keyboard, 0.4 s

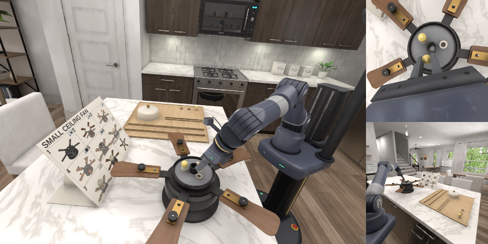R 93 419 476, -39 89 25, 53 0 85, 21. Base. Camera 614, 3 47 88, 100 -7 0

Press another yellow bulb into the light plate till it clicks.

> d1 f18 x10
